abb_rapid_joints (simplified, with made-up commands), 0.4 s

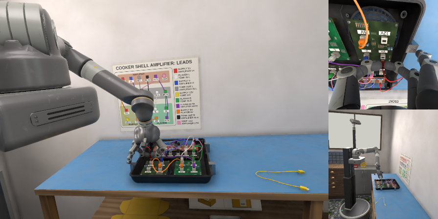R joints -55 82 -54 125 -37 -71 6, 511 48 67, 24 14 -96, -38 92 4, 4, tips 0 -15 158, 30 95 176, 0 12 161, -30 94 176. Torso joints 984. Base. Camera -128 -424 437, 85 50 -19, 49 -87 -8
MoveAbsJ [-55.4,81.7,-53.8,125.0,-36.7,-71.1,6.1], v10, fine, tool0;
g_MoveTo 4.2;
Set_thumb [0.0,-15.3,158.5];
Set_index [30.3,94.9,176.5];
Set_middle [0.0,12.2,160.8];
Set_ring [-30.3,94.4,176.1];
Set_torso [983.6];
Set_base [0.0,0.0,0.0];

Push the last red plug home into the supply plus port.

MoveAbsJ [-55.2,82.1,-53.3,124.6,-36.2,-71.0,5.8], v20, fine, tool0;
g_MoveTo 0.0;
Set_thumb [0.0,-9.3,155.4];
Set_index [30.3,94.7,176.6];
Set_middle [0.0,3.2,155.8];
Set_ring [-30.3,94.2,176.3];
Set_base [0.0,0.1,0.0];
